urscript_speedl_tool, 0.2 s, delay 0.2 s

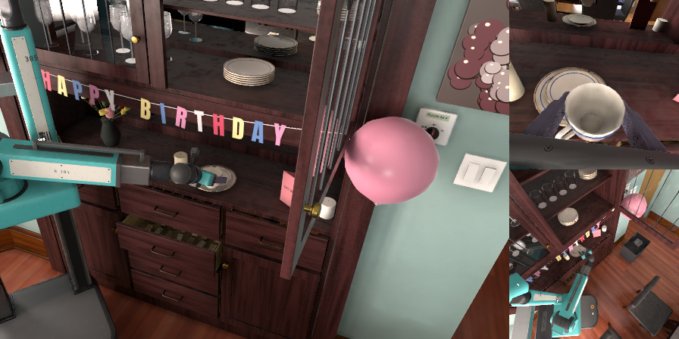R -102 981 1346, 38 56 74, 89 0 -46, 83. Camera 1948, 4 57 82, 100 -6 0

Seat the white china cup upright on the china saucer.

speedl(in_tool([0.060, -0.079, 0.165, 0.00, 0.00, 0.00]), a=5)
rq_move(109)
